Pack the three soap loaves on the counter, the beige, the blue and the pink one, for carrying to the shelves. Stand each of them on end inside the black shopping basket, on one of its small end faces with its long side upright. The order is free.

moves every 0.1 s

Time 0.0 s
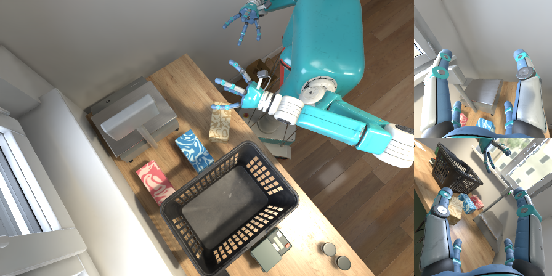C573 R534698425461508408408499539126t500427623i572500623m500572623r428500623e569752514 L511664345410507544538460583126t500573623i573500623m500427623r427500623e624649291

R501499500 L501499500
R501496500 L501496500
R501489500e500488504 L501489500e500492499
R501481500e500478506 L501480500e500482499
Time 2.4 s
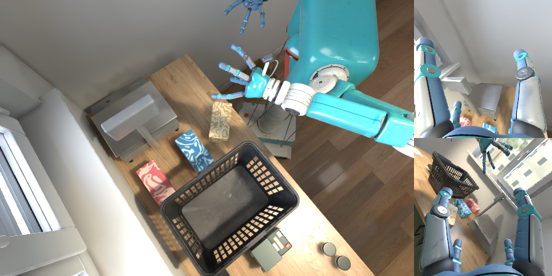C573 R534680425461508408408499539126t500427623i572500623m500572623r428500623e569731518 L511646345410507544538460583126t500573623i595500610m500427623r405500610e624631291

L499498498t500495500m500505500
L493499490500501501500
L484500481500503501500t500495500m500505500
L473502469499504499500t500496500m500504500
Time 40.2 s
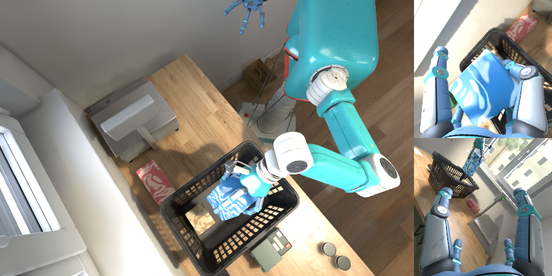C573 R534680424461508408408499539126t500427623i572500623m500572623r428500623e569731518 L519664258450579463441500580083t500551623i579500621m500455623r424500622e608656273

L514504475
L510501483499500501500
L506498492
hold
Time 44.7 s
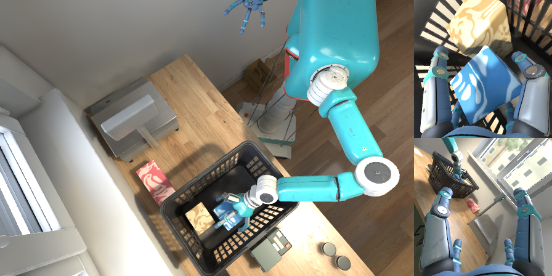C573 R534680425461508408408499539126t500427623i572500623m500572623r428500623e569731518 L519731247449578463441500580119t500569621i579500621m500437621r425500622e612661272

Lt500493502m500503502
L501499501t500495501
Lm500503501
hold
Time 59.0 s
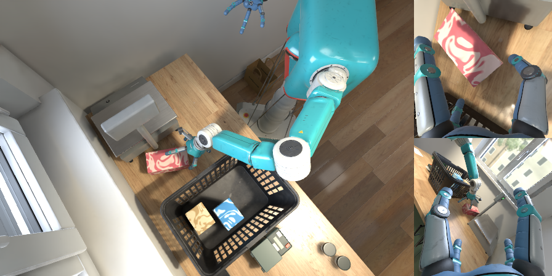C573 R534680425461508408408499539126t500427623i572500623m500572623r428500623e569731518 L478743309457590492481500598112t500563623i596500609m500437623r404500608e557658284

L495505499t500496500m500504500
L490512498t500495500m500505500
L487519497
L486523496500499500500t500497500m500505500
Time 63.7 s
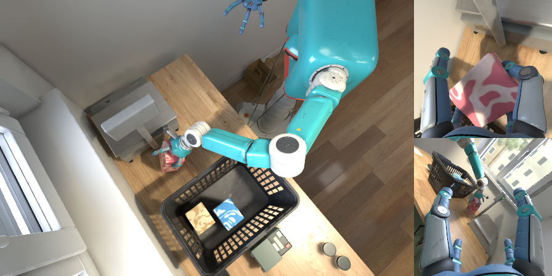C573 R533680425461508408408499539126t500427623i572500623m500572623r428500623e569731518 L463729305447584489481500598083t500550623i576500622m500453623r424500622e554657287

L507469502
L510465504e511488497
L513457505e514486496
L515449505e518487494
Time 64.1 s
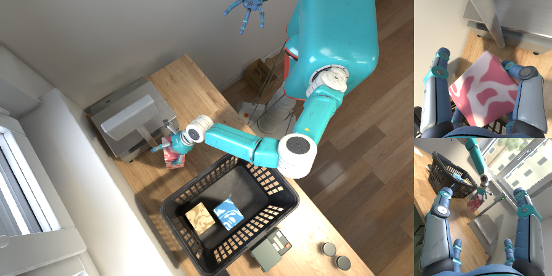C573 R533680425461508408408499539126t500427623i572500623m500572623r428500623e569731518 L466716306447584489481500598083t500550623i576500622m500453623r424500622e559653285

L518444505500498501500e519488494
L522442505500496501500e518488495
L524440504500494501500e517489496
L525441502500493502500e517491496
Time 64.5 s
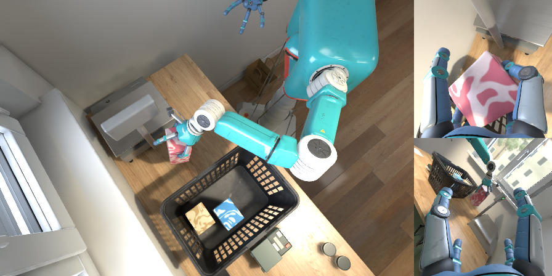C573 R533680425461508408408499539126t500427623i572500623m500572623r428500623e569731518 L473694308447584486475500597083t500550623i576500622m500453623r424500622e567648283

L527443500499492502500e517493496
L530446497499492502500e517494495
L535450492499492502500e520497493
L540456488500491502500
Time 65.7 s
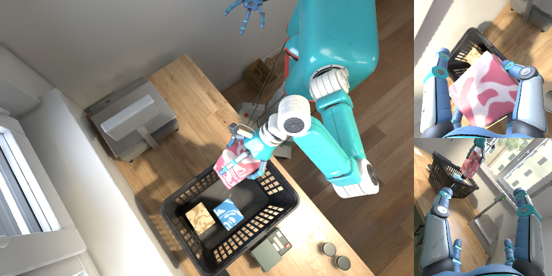C573 R534680425461508408408499539126t500427623i572500623m500572623r428500623e569731518 L524664282455583469443500582083t500550623i576500622m500453623r424500622e599662271

L528500482500497500500e524513499
L520498488e518508500
L511496495500499500500e510503500
L504496500e503500500
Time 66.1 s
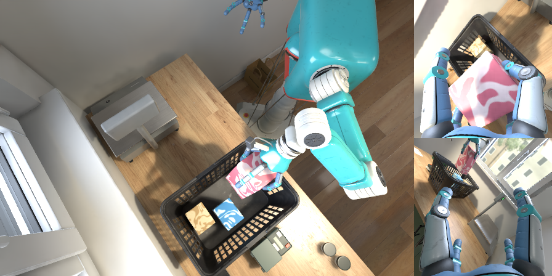C573 R534680425461508408408499539126t500427623i572500623m500572623r428500623e569731518 L533666276456584468441500580083t500550623i576500622m500453623r424500622e607666271

hold
hold
hold
hold
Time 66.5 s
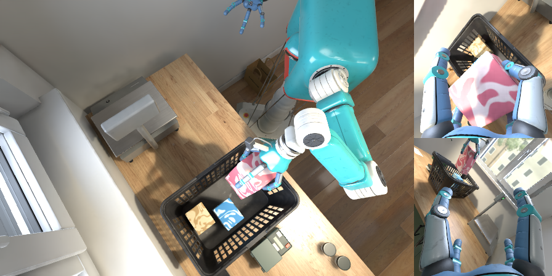C573 R534680425461508408408499539126t500427623i572500623m500572623r428500623e569731518 L532666276456584468441500580083t500550623i576500622m500453623r424500622e608666271

L502495502
L502495503
hold
hold
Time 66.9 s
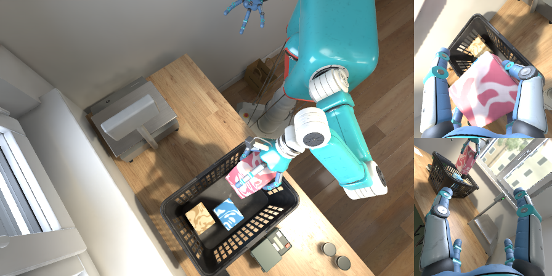C573 R533680425461508408408499539126t500427623i572500623m500572623r428500623e569731518 L532666276456584468440500580083t500550623i576500622m500453623r424500622e607666271

hold
L502504501500500500500
L503514501500500499500e513502501
L503527500501500498500
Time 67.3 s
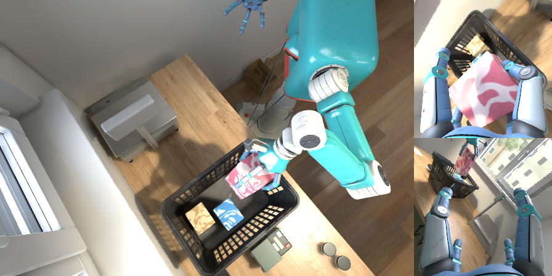C573 R533680425461508408408499539126t500427623i572500623m500572623r428500623e569731518 L532670276457584468441500580083t500550623i576500622m500453623r424500622e610666271

L504536500502500498500
L503543500503500497500
L502547500503500497500e515511503
L502548501502500498500e514511503
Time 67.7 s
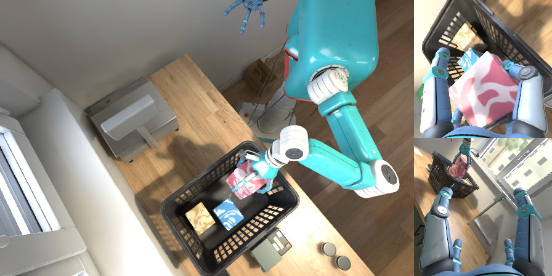C573 R534680425461508408408499539126t500427623i572500623m500572623r428500623e569731518 L533690276461587471440500580083t500550623i576500622m500453623r424500622e618670272

L502549501e515511503
L502548501e513508503
L503548502e509499504
L502543502500500500500e506486503
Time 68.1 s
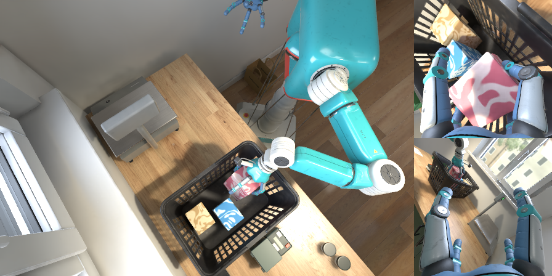C573 R534680425461508408408499539126t500427623i572500623m500572623r428500623e570731518 L533716276462588472440500580083t500550623i576500622m500453623r424500622e623672274

L502537502e500481502
L501526502e496482501
L502519501e494486501
L502513501
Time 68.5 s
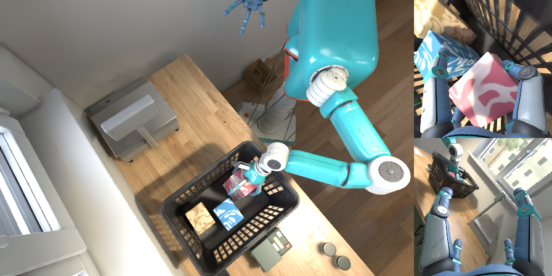C573 R534680425461508408408499539126t500427623i572500623m500572623r428500623e569731518 L533729276462588472441500580083t500550623i576500622m500453623r424500622e622665274

L501510501
L498504499
L494499495
L493499494
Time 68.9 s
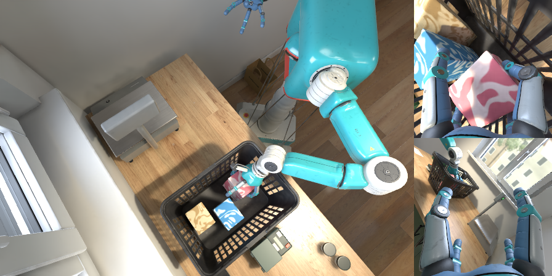C573 R534680425461508408408499539126t500427623i572500623m500572623r428500623e569731518 L531732275462588472441500580083t500550623i576500622m500453623r424500622e619664273

L493499495
L496499497
hold
hold
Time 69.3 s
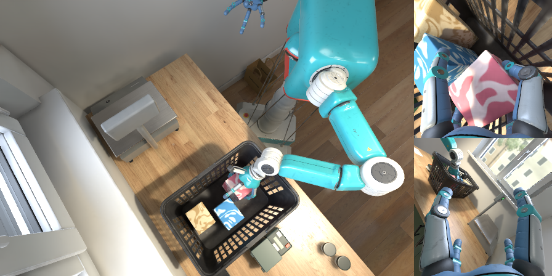C573 R534680425461508408408499539126t500427623i572500623m500572623r428500623e569731518 L529732273462588472441500580083t500550623i576500622m500453623r424500622e617663273

hold
Lt500477496i499500500m500538489
Lt500512500m500492501
Lt500517498m500480497
Lt500519497m500480497
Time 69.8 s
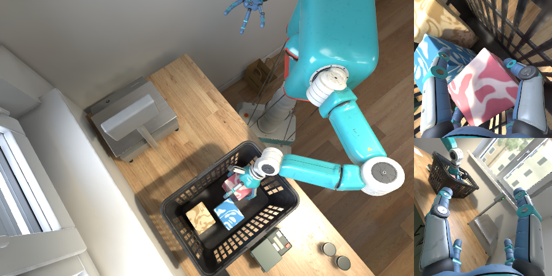C573 R534680425461508408408499539126t500427623i572500623m500572623r428500623e569731518 L529732273462588472441500580097t500558624i575500622m500448623r424500622e617663273

L501501500t500510498m500482497
L500501499t500499500m500496500
Lt500494502m500503502
Lt500494502m500506502
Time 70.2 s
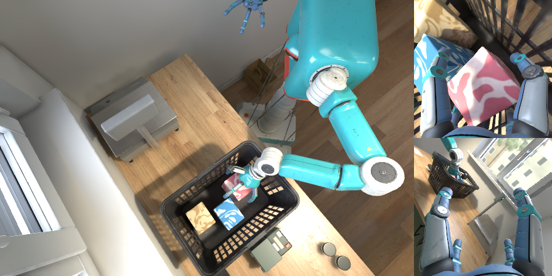C573 R534680425461508408408499539126t500427623i572500623m500572623r428500623e569731518 L529732273462588472441500580117t500565622i575500622m500434622r424500622e616663273

hold
hold
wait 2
L500500499
hold
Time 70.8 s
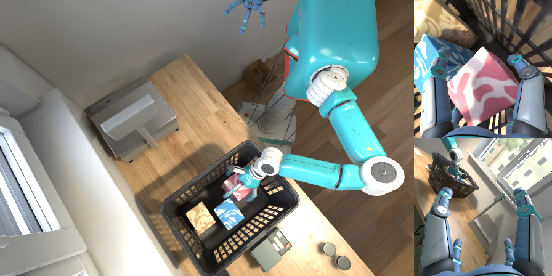C573 R534680425461508408408499539126t500427623i572500623m500572623r428500623e569731518 L529733273462588472441500580110t500561624i575500622m500438623r424500622e616663273

hold
hold
L502490501
L502479501
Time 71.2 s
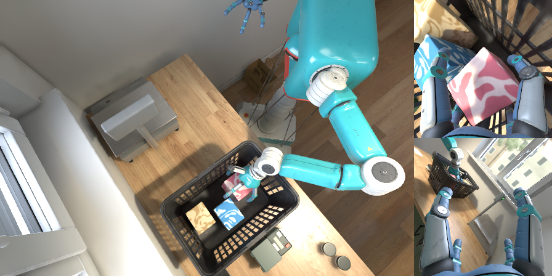C573 R534680425461508408408499539126t500427623i572500623m500572623r428500623e569731518 L529730273462588472441500580110t500561624i575500622m500438623r424500622e617663273

L503467502e511504502
L503458503e511505502
L504453503e508503502
L504451502e506502501
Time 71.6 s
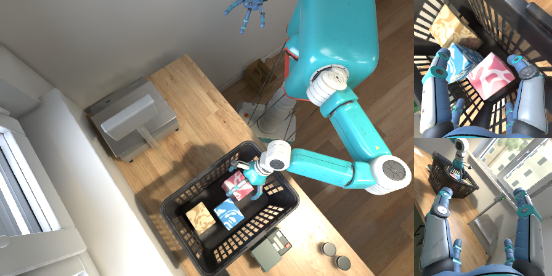C573 R534680425461508408408499539126t500427623i572500623m500572623r428500623e569731518 L530715274462588472441500580110t500561624i575500622m500438623r424500622e621665274

L503450502499500501500e502502500
L502451502498500503500
L502452502497500504500
L502455501496500505500
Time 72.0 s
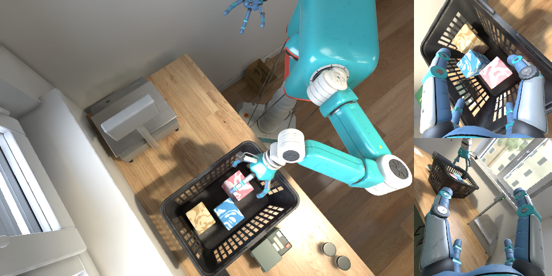C573 R534680425461508408408499539126t500427623i572500623m500572623r428500623e569731518 L531694275458586470441500580110t500561624i575500622m500438623r424500622e622665274

L501463501496500505500
L501474500497500504500
L500487500e498502499
L500495500e498502499
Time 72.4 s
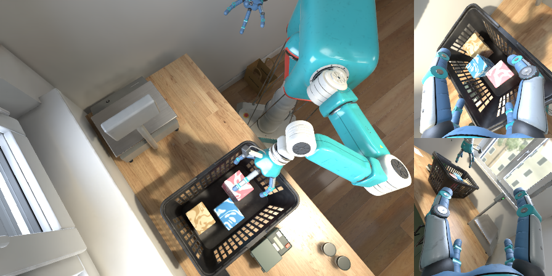C573 R534680425461508408408499539126t500427623i572500623m500572623r428500623e569731518 L532683275454582466441500581110t500561624i575500622m500438623r424500622e621664274

Le499502499
hold
hold
hold
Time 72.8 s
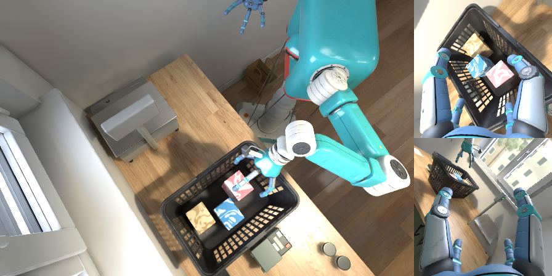C573 R534680425461508408408499539126t500427623i572500623m500572623r428500623e569731518 L532683275454582466441500581110t500561624i575500622m500438623r424500622e621665274

hold
hold
hold
hold
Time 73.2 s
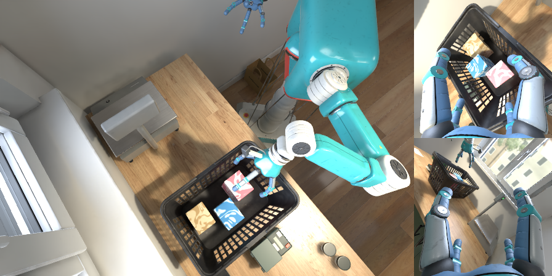C573 R534680425461508408408499539126t500427623i572500623m500572623r428500623e569731518 L532683275454582466441500580110t500561624i575500622m500438623r424500622e621665274

hold
hold
hold
hold
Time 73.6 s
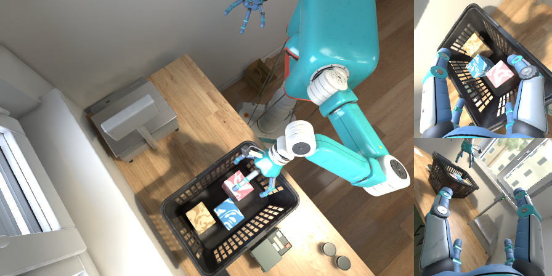C573 R534680425461508408408499539126t500427623i572500623m500572623r428500623e569731518 L532683275454582466441500580110t500561624i575500622m500438623r424500622e621665274

done
